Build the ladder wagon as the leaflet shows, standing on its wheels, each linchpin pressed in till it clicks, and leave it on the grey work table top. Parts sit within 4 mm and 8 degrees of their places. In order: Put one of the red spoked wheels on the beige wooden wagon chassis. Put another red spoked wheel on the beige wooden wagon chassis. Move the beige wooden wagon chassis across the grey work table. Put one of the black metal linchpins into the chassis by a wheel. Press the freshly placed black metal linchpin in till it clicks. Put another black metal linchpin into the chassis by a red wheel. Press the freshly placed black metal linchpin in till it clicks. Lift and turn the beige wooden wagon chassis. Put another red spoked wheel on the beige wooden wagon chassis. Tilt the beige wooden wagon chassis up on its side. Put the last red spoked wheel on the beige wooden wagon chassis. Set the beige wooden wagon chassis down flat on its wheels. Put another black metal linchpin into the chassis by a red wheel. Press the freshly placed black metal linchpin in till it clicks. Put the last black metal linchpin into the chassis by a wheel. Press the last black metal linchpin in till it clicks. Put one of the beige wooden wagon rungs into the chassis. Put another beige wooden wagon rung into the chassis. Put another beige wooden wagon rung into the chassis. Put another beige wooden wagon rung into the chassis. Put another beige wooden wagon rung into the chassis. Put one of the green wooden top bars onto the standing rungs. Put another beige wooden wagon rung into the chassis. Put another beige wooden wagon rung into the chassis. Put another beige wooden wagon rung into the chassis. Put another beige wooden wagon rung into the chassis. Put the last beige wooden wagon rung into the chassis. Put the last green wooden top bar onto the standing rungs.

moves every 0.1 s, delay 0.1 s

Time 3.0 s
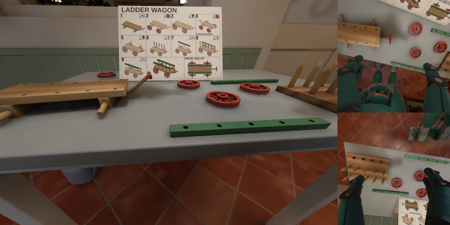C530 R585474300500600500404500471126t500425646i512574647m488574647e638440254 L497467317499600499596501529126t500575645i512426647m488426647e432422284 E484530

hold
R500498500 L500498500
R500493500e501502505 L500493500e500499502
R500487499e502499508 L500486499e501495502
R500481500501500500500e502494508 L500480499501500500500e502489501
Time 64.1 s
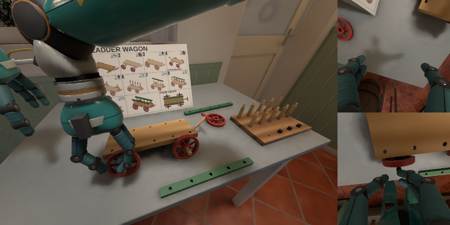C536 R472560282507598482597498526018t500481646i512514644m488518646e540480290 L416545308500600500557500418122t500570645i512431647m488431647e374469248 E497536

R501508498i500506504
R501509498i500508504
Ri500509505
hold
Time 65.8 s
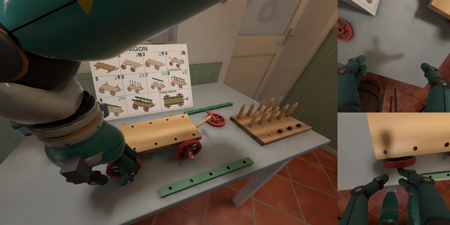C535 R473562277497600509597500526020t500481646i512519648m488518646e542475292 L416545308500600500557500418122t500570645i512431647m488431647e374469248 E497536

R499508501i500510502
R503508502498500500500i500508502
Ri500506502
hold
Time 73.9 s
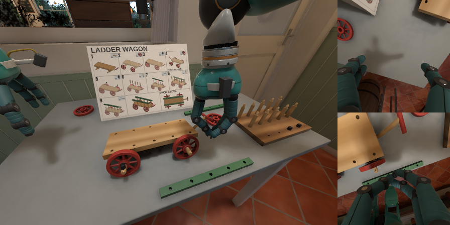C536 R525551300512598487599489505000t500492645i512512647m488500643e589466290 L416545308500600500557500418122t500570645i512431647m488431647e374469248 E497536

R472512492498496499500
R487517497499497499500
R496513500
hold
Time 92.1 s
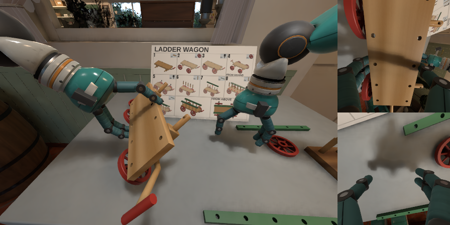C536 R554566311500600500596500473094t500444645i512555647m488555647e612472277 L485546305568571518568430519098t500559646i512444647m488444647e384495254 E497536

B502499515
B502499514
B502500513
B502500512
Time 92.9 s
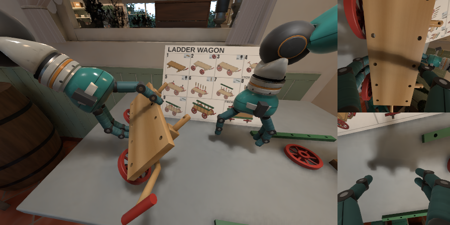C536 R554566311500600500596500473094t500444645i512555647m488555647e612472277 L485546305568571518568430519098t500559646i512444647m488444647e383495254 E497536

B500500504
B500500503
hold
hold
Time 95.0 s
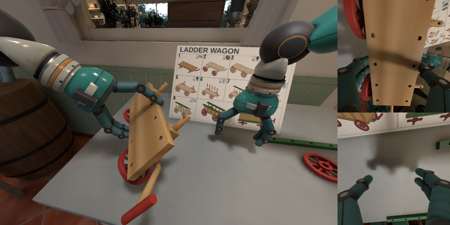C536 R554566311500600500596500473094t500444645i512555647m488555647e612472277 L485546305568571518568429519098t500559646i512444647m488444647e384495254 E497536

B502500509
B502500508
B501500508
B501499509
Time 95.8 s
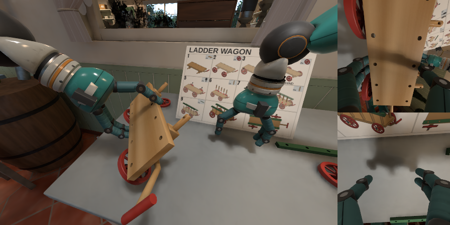C536 R554566311500600500596500473094t500444645i512555647m488555647e612472277 L485546305568571518568430519098t500559646i512444647m488444647e383495254 E497536

B501499509
B501499509
B501500508
B502500508
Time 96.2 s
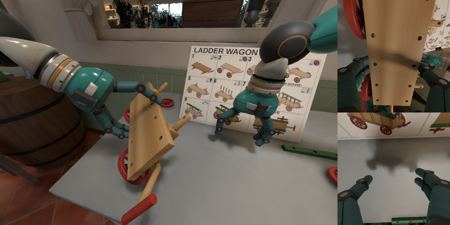C536 R554566311500600500596500473094t500444645i512555647m488555647e612472277 L485546305568571518568430519098t500559646i512444647m488444647e383495254 E497536

B502500508
B501500507
B501499507
B501499507
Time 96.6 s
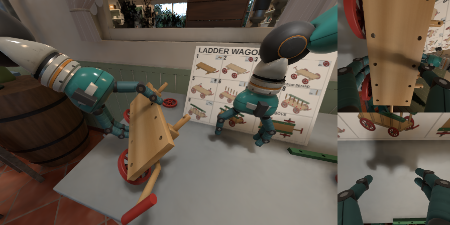C536 R554566311500600500596500473094t500444645i512555647m488555647e612472277 L485546305568571518568429519098t500559646i512444647m488444647e383495254 E497536

B501500506
B501500506
B501500505
B501500505
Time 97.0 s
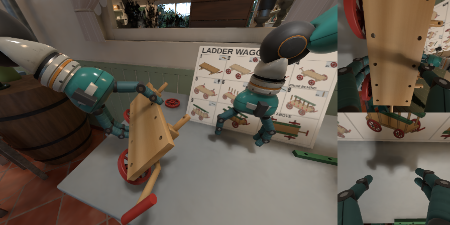C536 R554566311500600500596500473094t500444645i512555647m488555647e612472278 L485546305568571518568429519098t500559646i512444647m488444647e383495254 E497536

B500500504
B500500504
B501500504
hold
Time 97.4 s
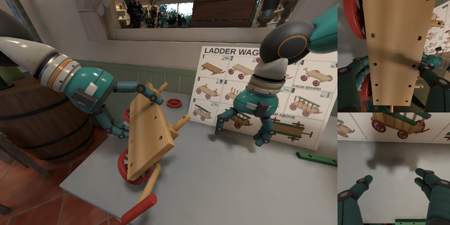C536 R554566311500600500596500473094t500444645i512555647m488555647e612472278 L485546305568571518568430519098t500559646i512444647m488444647e383495254 E497536

B500500502
hold
B500499501
B500499501
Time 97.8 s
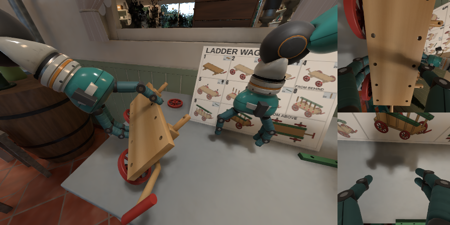C536 R554566311500600500596500473094t500444645i512555647m488555647e611472278 L485546305568571518568429519098t500559646i512444647m488444647e383495254 E497536

B502500508
B504500522
B506499538
B508498551
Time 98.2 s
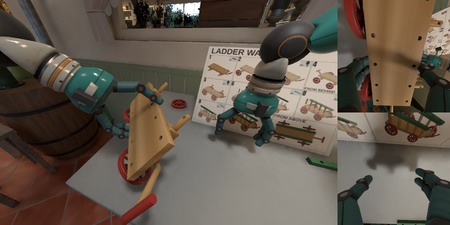C536 R554566311500600500596500473094t500444645i512555647m488555647e613472276 L485546305568571518568430519098t500559646i512444647m488444647e384495255 E497536

B510497561
B511497567
B511498567
B510498562
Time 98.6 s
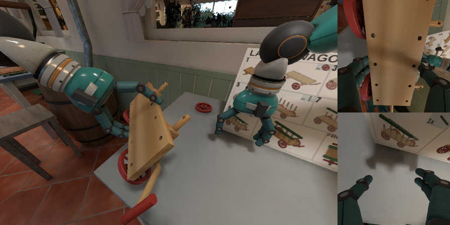C536 R553566311500600500596500473094t500444645i512555647m488555647e613472274 L485546305568571518568430519098t500559646i512444647m488444647e384495256 E497536

B509498555
B507499543
B504499528
B501500512
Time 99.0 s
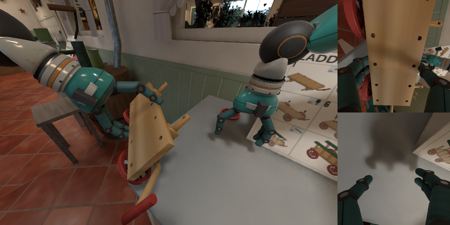C536 R554566311500600500596500473094t500444645i512555647m488555647e612472276 L485546305568571518568430519098t500559646i512444647m488444647e384495255 E497536

hold
hold
hold
hold
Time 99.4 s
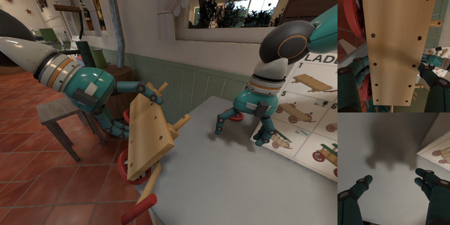C536 R554566311500600500596500473094t500444645i512555647m488555647e611472278 L485546305568571518568429519098t500559646i512444647m488444647e383495254 E497536

hold
hold
R499498511
R498497523
R497495535
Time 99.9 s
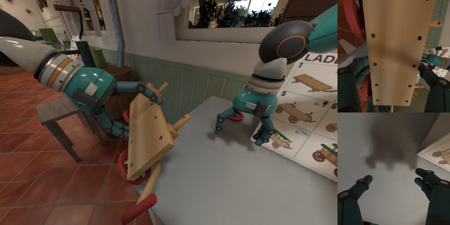C536 R553566313500600500596500473094t500444645i512555647m488555647e611472278 L485546305568571518568430519098t500559646i512444647m488444647e383495254 E497536

R500493543
R507492547
R515492546
R525491542
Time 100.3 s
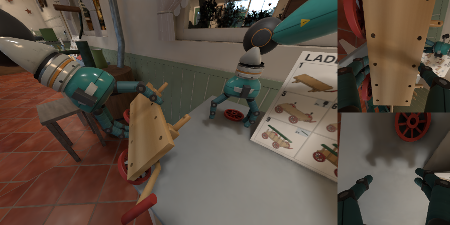C536 R554563330500600499596500473094t500444645i512555647m488555647e604474283 L485546305568571518568430519098t500559646i512444647m488444647e383495254 E497536

R533492536
R537497530
R536504523
R524512514501500499500
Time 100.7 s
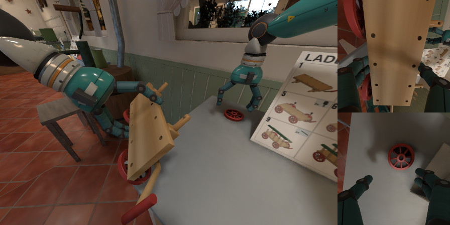C536 R567561347499600499596500473094t500444645i512555647m488555647e600476285 L485546305568571518568430519098t500559646i512444647m488444647e383495254 E497536

R511518506
R503513501
hold
hold
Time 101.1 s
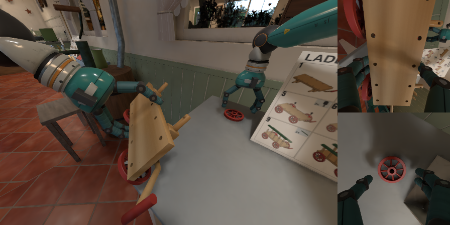C536 R573566351500600500596500473094t500444645i512555647m488555647e598481285 L485546305568571518568430519098t500559646i512444647m488444647e383495254 E497536

hold
R500507501
R499513502
R498516501
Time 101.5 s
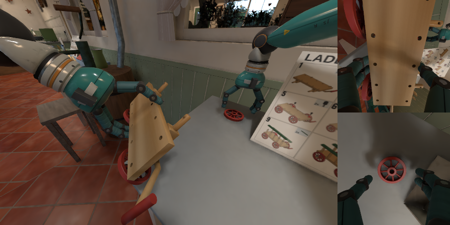C536 R573567351500600500596500473094t500444645i512555647m488555647e597481285 L485546305568571518568430519098t500559646i512444647m488444647e383495254 E497536

R499515501
R500513500
R500511500t500506500i500497500m500496500
R500507500t500514500i500489500m500489500
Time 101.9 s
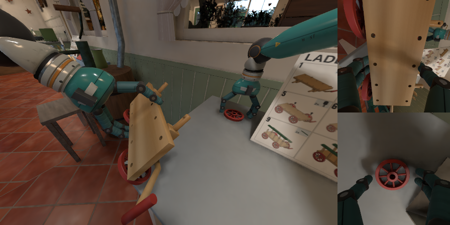C536 R573574352500600500596500473094t500444645i512555647m488555647e594486286 L485546305568571518568430519098t500559646i512444647m488444647e383495254 E497536

R500503500t500512500i500489500m500489500
Ri500489500m500489500
Rt500493500i500501500m500500499
Rt500504500i500494500m500493500
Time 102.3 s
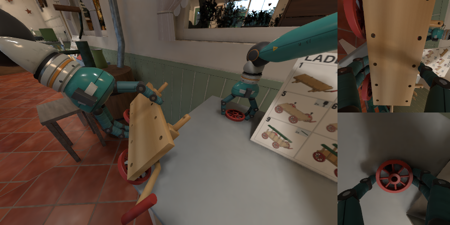C536 R573576352500600500596500473075t500454646i512546647m488546647e593487286 L485546305568571518568430519098t500559646i512444647m488444647e383495254 E497536

Rt500518499i500487499m500487499
Rt500530495i500476496m500476497
hold
Rt500529494i500475496m500474496
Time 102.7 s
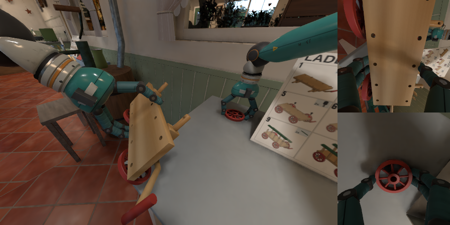C536 R573576352500600500596500473072t500454646i512544647m488544646e593487286 L485546305568571518568430519098t500559646i512444647m488444647e383495254 E497536

Rt500528495
R500498500
R499488500500500502500m500475496
R498476499500498503500
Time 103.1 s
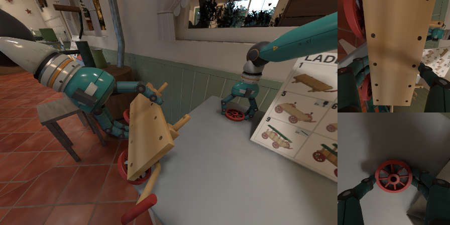C536 R573575351500600500596500473072t500454646i512543646m488543646e593487286 L485546305568571518568430519098t500559646i512444647m488444647e383495254 E497536

R489467495499495507500
R477465490499493512500
R468466486499492514500
R463469484500491514500
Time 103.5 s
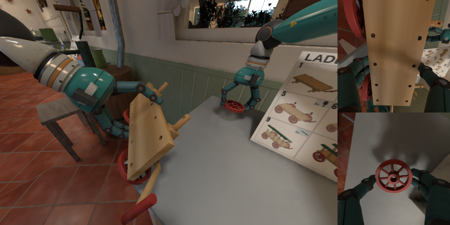C536 R565561348487599499597513481072t500454646i512543646m488543646e600480284 L485546305568571518568429519098t500559646i512444647m488444647e383495254 E497536

R461471483500491514500e511488495
R460471482499492514500
R460471483500492514500
R461471483500492514500
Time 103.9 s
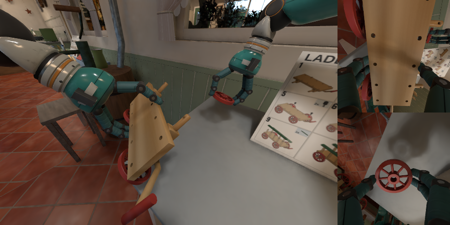C536 R548548340467594495594533493072t500454646i512543646m488543646e606475281 L485546305568571518568429519098t500559646i512444647m488444647e383495254 E497536

R461471483499491514500
R461471483500491513500
R460472483500492513500
R460473483500492514500
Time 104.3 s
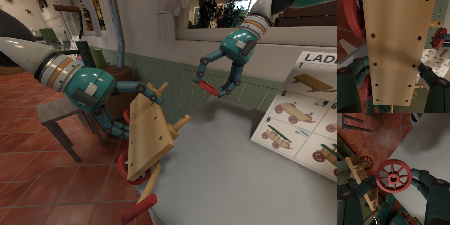C536 R530535332450586490586551505072t500454646i512543646m488543646e607473281 L485546305568571518568430519098t500559646i512444647m488444647e383495254 E497536

R460478484500492514500
R462485485500492514500
R469497488501493512500
R478507493501496509500
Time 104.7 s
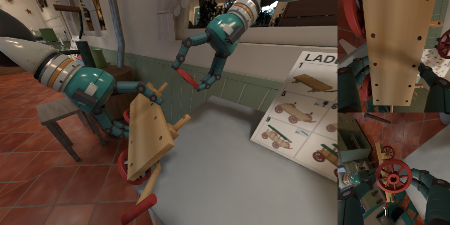C536 R513526325435574483572567515072t500454646i512543646m488543646e605476282 L485546305568571518568430519098t500559646i512444647m488444647e383495254 E497536

R489507497
hold
R500500500500500501500
hold
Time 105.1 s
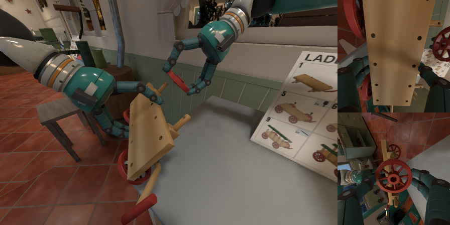C536 R508528324431570482568571517072t500454646i512543646m488543646e603481282 L485546305568571518568430519098t500559646i512444647m488444647e383495254 E497536

hold
hold
R496501508500499499500
R492503516500498499500
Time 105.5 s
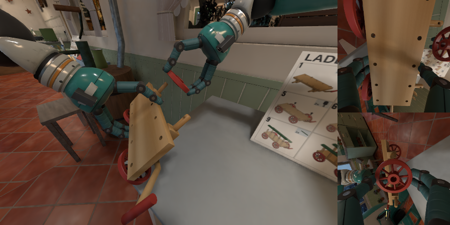C536 R508528324431570481568572517072t500454646i512543646m488543646e603481282 L485546305568571518568430519098t500559646i512444647m488444647e383495254 E497536

R490504519499498500500
R490504518499498500500
R491503512
R493504506
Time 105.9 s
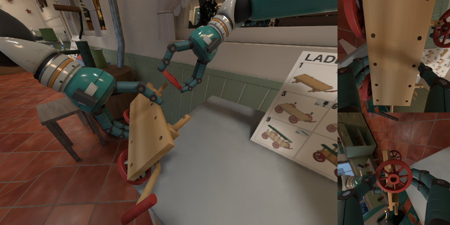C536 R504530332432570478567572519072t500454646i512543646m488543646e593483287 L485546305568571518568430519098t500559646i512444647m488444647e383495254 E497536

R495505502
R495505500
R494506498
R493507497
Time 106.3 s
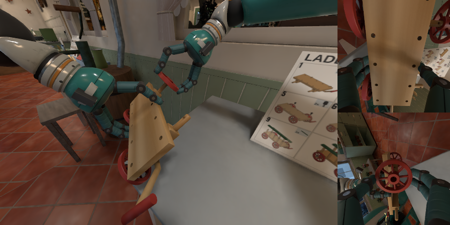C536 R501532333432570478567572519072t500454646i512543646m488543646e590484288 L485546305568571518568430519098t500559646i512444647m488444647e383495254 E497536

R492509497
R492510497
R491509497
R491508498
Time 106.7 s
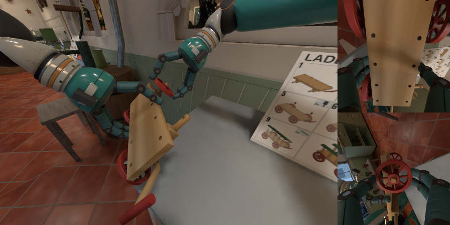C536 R497536331432570478567572519072t500454646i512543646m488543646e588486288 L485546305568571518568430519098t500559646i512444647m488444647e383495254 E497536

R495505499
R498502499
hold
hold
Rt500521497i500482498m500481497
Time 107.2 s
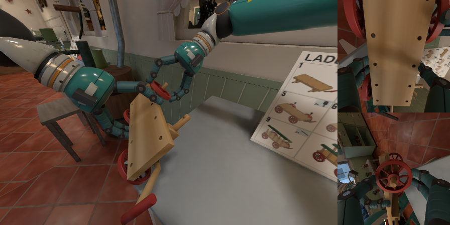C536 R495538331432570478567572519072t500454646i512543646m488543646e586487288 L485546305568571518568430519098t500559646i512444647m488444647e383495254 E497536

R501499500t500507500i500494500m500494500
Rt500499500i500501500m500501500
Rt500498500i500502500m500502500
Rt500498500i500503500m500503500
Rt500497500i500504500m500504500
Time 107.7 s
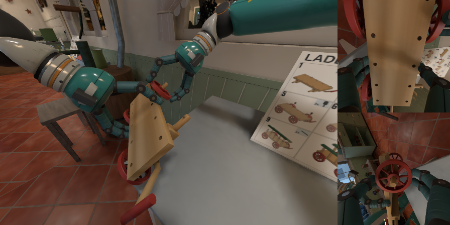C536 R496538331432570478567572519077t500452645i512546647m488545647e586487288 L485546305568571518568430519098t500559646i512444647m488444647e383495254 E497536

Rt500491500i500510500m500510500
Rt500493500i500508500
Rm500506500
Rm500502500
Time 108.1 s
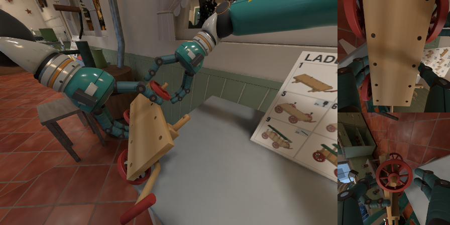C536 R496538331432570478567572519093t500444646i512554647m488555647e586487288 L485546305568571518568430519098t500559646i512444647m488444647e383495254 E497536

hold
R501499500
R508492502
R515484504499501499500
R519482505494508494500e510479501
R520485506489515489500
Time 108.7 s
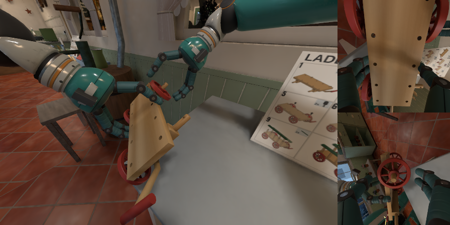C536 R499534332432570478568571518094t500444646i512555647m488555647e588485288 L485546305568571518568430519098t500559646i512444647m488444647e383495254 E497536

R522495506486520486500
R524507505485523485500
R526514506486524484500
R526516506487524484500
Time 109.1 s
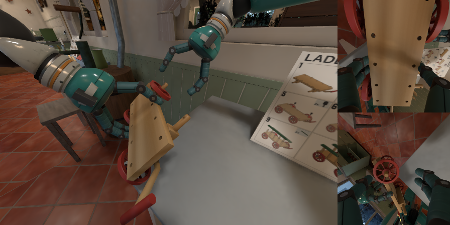C536 R509533335442579482581556483094t500444646i512555647m488555647e592476288 L485546305568571518568430519098t500559646i512444647m488444647e383495254 E497536

R525517505488525485500
R525516504490526486500
R524516501491526487500
R522517497492527487500
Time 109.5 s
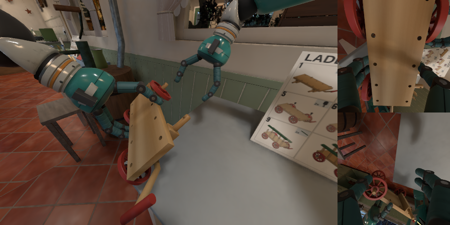C536 R521540337456589487577531444094t500444646i512555647m488555647e594472288 L485546305568571518568430519098t500559646i512444647m488444647e383495254 E497536

R520517492492528486500
R518516488493528487500
R517516485494528487500
R516517482494528487500e503487499
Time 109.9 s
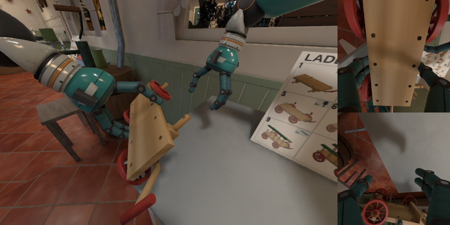C536 R532549334472596493546507412094t500444646i512555647m488555647e597467286 L485546305568571518568430519098t500559646i512444647m488444647e383495254 E497536

R514516479496529488500e502486499
R514517476498529489500e503488498
R513515476499529489500
R513516477499528489500
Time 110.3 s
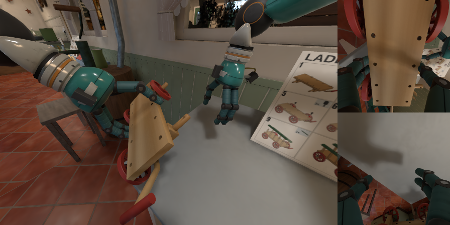C536 R538555326486599497510498401094t500444646i512555647m488555647e598462286 L485546305568571518568429519098t500559646i512444647m488444647e383495254 E497536

R510513482500522492500
R507509488500516494500
R504504493500509496500
hold
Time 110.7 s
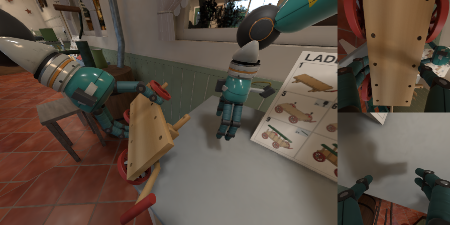C536 R543561318499600500476500403094t500444646i512555647m488555647e598461286 L485546305568571518568430519098t500559646i512444647m488444647e383495254 E497536

R500500500
hold
B500500499
B497499494
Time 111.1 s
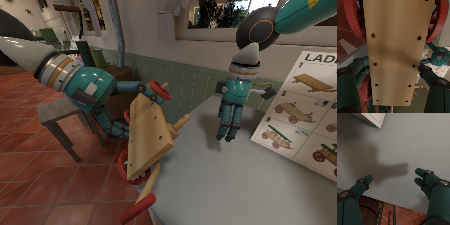C536 R543561318500600500474500404094t500444646i512555647m488555647e597460286 L485546305568571518568430519098t500559646i512444647m488444647e383495254 E497536

B493497484
B489495473
B484493462
B480492452
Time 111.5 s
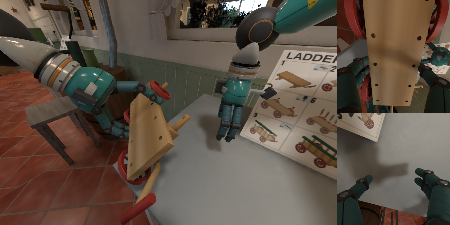C536 R543561318500600500474500404094t500444646i512555647m488555647e596460288 L485546305568571518568430519098t500559646i512444647m488444647e382495253 E497536

B476490443
B473489436
B470489431
B469488427
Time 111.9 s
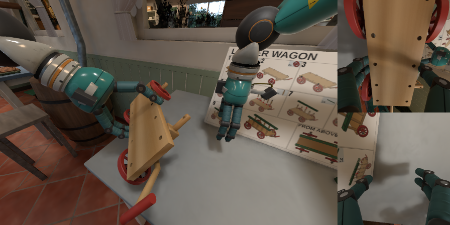C536 R543561318500600500474500404094t500444646i512555647m488555647e594460290 L485546305568571518568430519098t500559646i512444647m488444647e381495252 E497536

B468488424
B467488423
B468488424
B469488427
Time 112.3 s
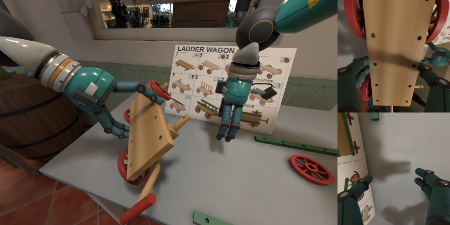C536 R543561318500600500474500404094t500444646i512555647m488555647e594460291 L485546305568571518568430519098t500559646i512444647m488444647e381495252 E497536

B471489432
B474490438
B477491445
B480492453
